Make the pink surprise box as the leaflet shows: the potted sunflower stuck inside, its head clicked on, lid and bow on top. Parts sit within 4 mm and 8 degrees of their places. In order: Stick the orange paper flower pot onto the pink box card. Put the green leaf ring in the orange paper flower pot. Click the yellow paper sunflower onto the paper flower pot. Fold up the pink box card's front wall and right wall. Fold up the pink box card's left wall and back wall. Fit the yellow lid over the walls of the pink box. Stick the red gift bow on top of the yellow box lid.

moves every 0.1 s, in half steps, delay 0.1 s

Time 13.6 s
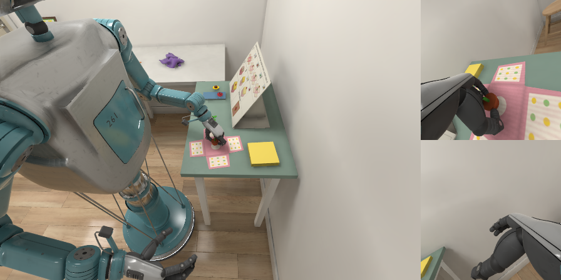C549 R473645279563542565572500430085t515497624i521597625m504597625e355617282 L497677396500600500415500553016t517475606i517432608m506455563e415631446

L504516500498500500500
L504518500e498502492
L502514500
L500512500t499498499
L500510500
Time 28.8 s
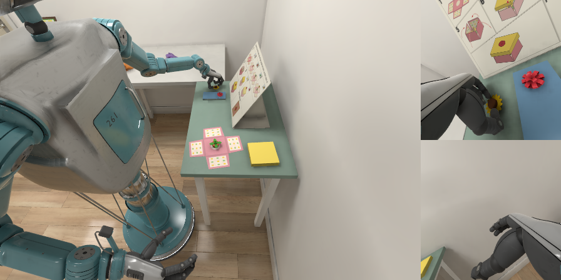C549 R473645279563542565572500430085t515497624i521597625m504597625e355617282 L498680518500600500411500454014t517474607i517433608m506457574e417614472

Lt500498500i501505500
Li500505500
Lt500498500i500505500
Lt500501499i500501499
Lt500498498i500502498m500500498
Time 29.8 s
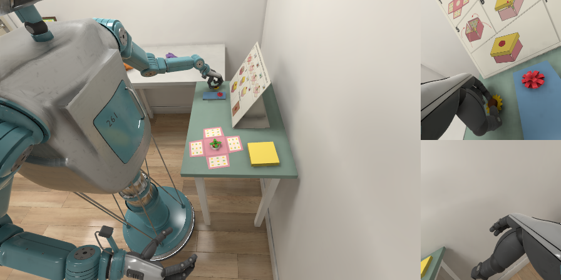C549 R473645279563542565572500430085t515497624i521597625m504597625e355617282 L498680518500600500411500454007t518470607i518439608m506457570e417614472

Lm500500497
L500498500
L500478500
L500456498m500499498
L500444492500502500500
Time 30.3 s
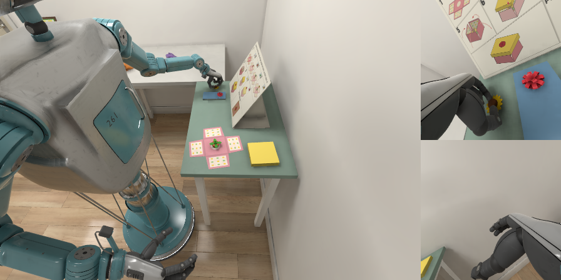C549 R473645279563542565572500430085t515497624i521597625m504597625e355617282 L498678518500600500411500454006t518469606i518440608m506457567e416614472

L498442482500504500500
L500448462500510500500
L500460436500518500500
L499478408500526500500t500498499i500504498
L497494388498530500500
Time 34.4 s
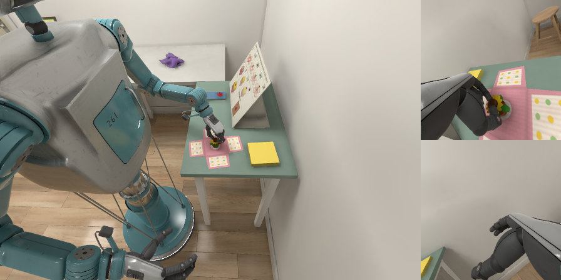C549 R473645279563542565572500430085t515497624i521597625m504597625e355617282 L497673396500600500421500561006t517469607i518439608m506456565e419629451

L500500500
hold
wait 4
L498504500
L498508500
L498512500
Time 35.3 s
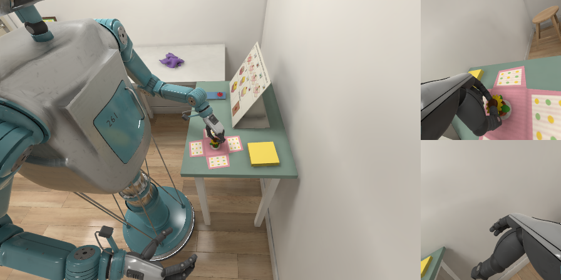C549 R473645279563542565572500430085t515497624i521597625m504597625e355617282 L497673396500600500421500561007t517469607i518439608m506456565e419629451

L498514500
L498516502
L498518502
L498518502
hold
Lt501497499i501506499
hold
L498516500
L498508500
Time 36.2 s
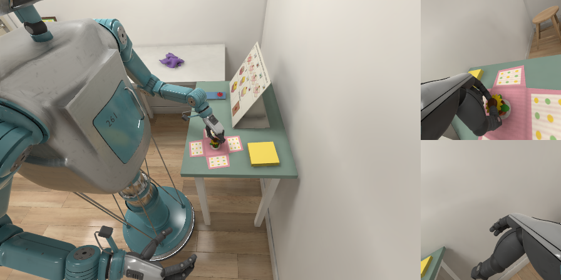C549 R472645279563542565572500430085t515497624i521597625m504597625e355617282 L497673396501600499421501562008t518470606i518438608m506456565e419629451

L498500500
L498496500
L498494500
L500490500
L500490500
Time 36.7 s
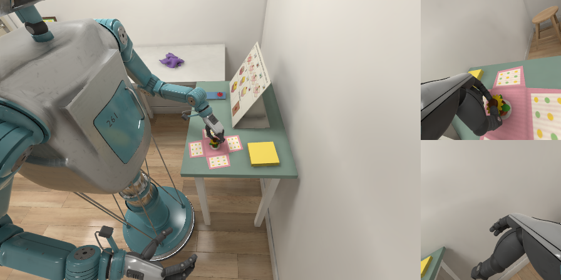C549 R473645279563542565572500430085t515497624i521597625m504597625e355617282 L497672396500600500421500562007t518470607i518439609m506456565e419629451

L502492500
hold
L500500500
hold
hold
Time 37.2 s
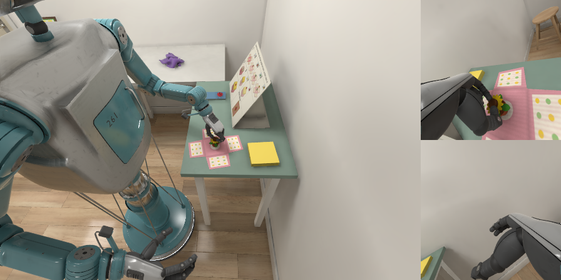C549 R473645279563542565572500430085t515497624i521597625m504597625e355617282 L497671396500600500421500561007t518470607i518439609m506456565e419629451

hold
hold
hold
hold
L500496498500496500500
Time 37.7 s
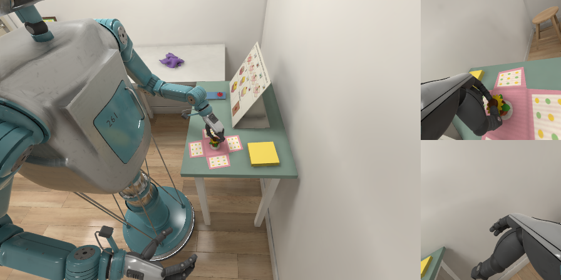C549 R473645279563542565572500430085t515497624i521597625m504597625e355617282 L497671396500600500421500561007t518470607i518439609m506456565e419629451

L498494498500492500500
L498502498
L498512498
L500514500
L500512500
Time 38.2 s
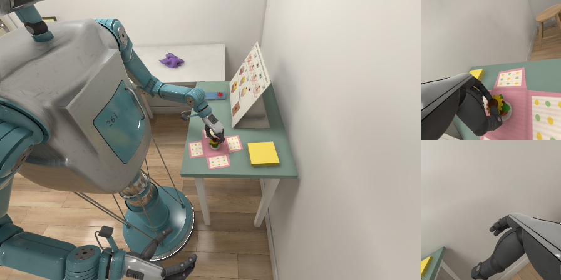C549 R473645279563542565572500430085t515497624i521597625m504597625e355617282 L497672395500600500419500559007t518470607i518439609m506456565e418629450

L500510500
L498510500
hold
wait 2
L498506500
L498500500
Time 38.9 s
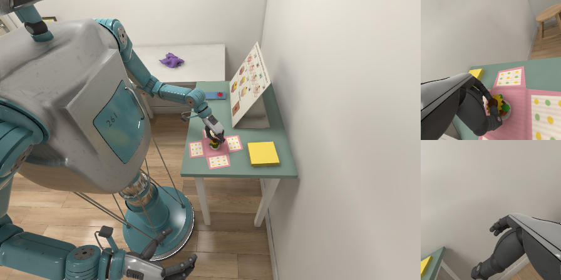C549 R472645279563542565572500430085t515497624i521597625m504597625e355617282 L497673395500600499419501559008t518470607i518439608m506456565e418629450

L498498500
L500494500
L500490502
L500490500
L500494500
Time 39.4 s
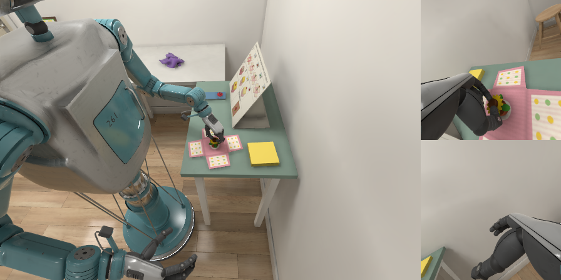C549 R473645279563542565572500430085t515497624i521597625m504597625e355617282 L497671396500600500419500559007t518470607i518439609m506456565e418629450

hold
Lt499497498i501506497
hold
hold
Le518486526
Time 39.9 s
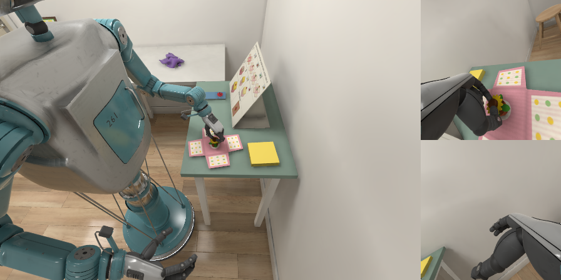C549 R473645279563542565572500430085t515497624i521597625m504597625e355617282 L497671396500600500419500559007t518470607i518439609m506456565e418629450

Le536468552
L502498500e544458560
Le546454554
Le546454548
Le546454542
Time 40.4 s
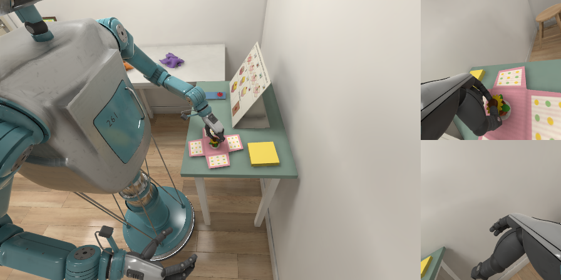C549 R473645279563542565572500430085t515497624i521597625m504597625e355617282 L497671395500600500419500559007t518470607i518439609m506456565e427621462

Le546454534
Le544454528
Le544456522
Le542458518
L500500500e540458514
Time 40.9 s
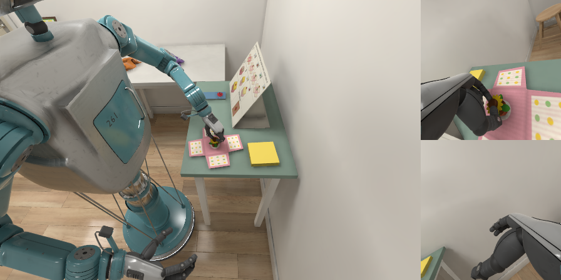C549 R473645279563542565572500430085t515497624i521597625m504597625e355617282 L497671395500600500419500559007t518470607i518439609m506456565e439609470

Le530468508
hold
hold
R502508520500496500500 L498480500
R502518544500490502500 L496462496500498500500
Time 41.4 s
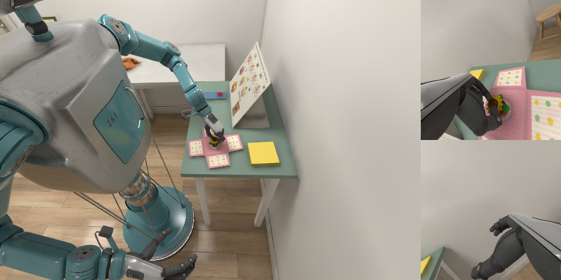C549 R473645280563542565572500431085t515497624i521597625m504597625e355617282 L497670395500600500419500559007t518470607i518439609m506456565e445603472

R504530566502484502500 L492462480502490500500
R507538584502480502500 L484472460502480500500
R509544596502478502500 L474484438500470500500e510548450
R509548604502476502500 L468494430498462500500e508560434
R507550608502474504500 L472500444492468504500
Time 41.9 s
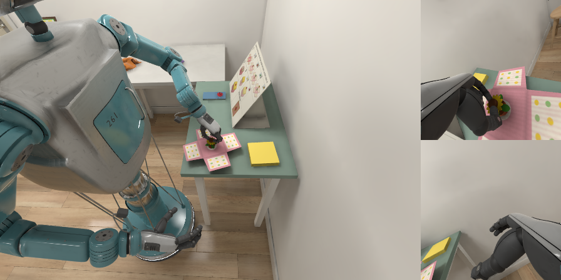C549 R474655301551542575582502443085t515497624i521597625m504597625e358620283 L492663385500600500410500544007t518470607i518439609m506456565e446607468

R507548608500474504500 L482504466484478506500
R509544606500474502500e538526520 L496510492478488508500
R509542596502476502500e540524510 L502510508476496508500
R506538576502482502500e536520498 L504508512478500506500
R504538554500488502500e530516496 L502506510484502504500
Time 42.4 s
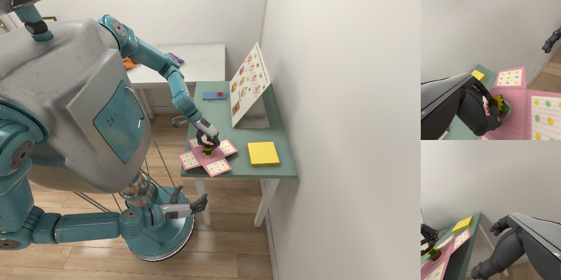C549 R475667330531542585593504464085t515497624i521597625m504597625e368626287 L489664380495598483405500530007t518470607i518439609m506456565e443613463

R504540536500494502500
R506540526 L500500502498500502500
R504526514
L502500500
hold
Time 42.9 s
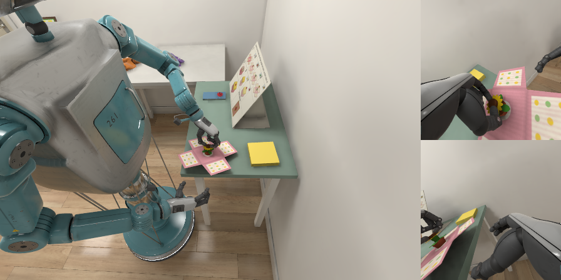C549 R476676338528542586594505467085t515497624i521597625m504597625e375630286 L490665381492597478405499530007t518470607i518439609m506456565e442611467

hold
hold
R500500500e514496464
Re526492436
Re528492438
Re522494458
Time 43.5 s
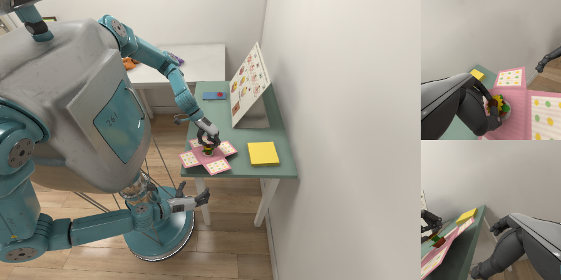C549 R476676338528542586594505467085t515497624i521597625m504597625e377629279 L490665381493597478405500530007t518470607i518439609m506456565e442611466

hold
Re512498482
hold
hold
Re508498490
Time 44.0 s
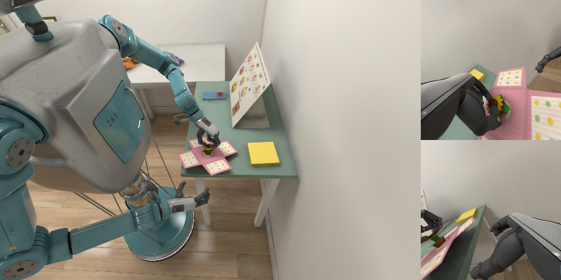C549 R476676337528542586594505467085t515497624i521597625m504597625e381628272 L490665380492597478405500530007t518470607i518439609m506456565e442611466

hold
hold
R504502512
R508502526
R512502542e512514530
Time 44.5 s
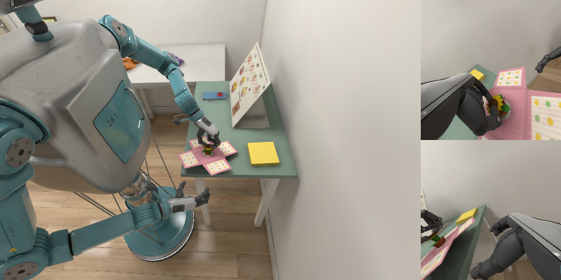C549 R476676338528542586594505467085t515497624i521597625m504597625e382628272 L490665380493597478405500530007t518470607i518439609m506456565e442611466

R516500548e514516536
R516500546e512516538
R510500536e508512534 L500502500
R506498520e504506520 L498514496506500496500
Re502502508 L496528490514500494500
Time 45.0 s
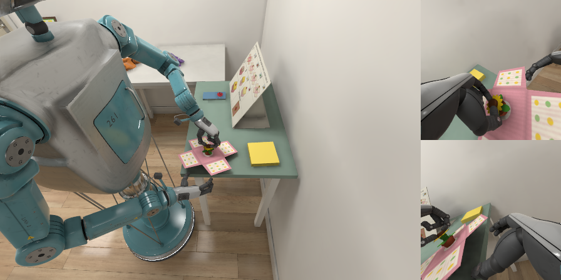C549 R480676350528542586594505467085t515497624i521597625m504597625e385632282 L490665381493597478405500530007t518470607i518439609m506456565e442612466

L496530486522500494500
L496526488526500492500
L496522488522500492500
R500500502 L496520492518500494500
R502496506 L498512496512500498500
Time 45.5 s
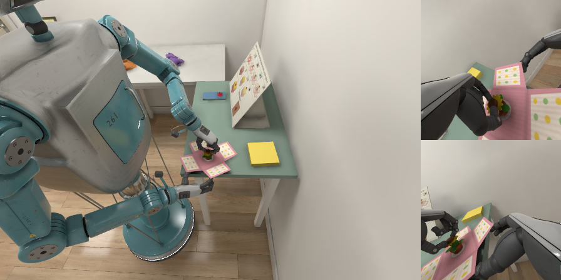C549 R480676350528542586594505467084t515497624i521597625m504597625e385632282 L489672378499600496405500530007t518470607i518439609m506456565e443617458

R504492510 L500508498
R506486516 L500508500500500500500
R508480522
R510478528
R510482532
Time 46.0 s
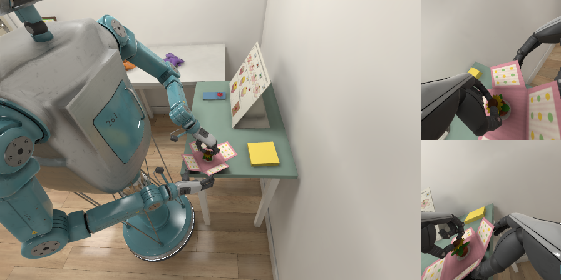C549 R481673354528542586594505467085t515497624i521597625m504597625e385633285 L489673378501600501405500530008t518470607i518439608m506456565e443619455

R512486536
R512490538
R512494536
R512496532
R510500526
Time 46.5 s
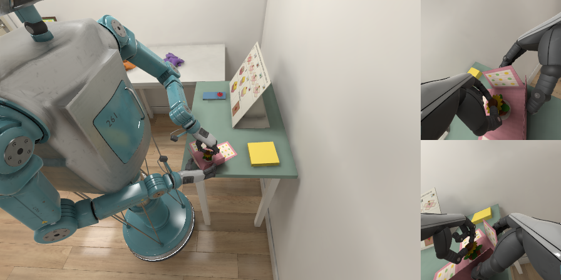C549 R484669363528542586594505467085t515497624i521597625m504597625e386634294 L489673378501600501405500530007t518470607i518439608m506456565e443619455

R506502522
hold
hold
R502500500
hold
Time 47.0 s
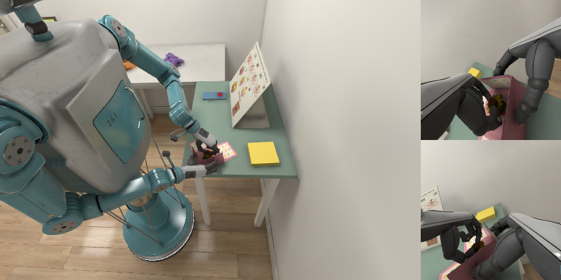C549 R485670367528542586594505467085t515497624i521597625m504597625e387635298 L489673378501600501405500530008t518470607i518439608m506456565e443619455

hold
R500502498
R498500488
R494502476
R488504462
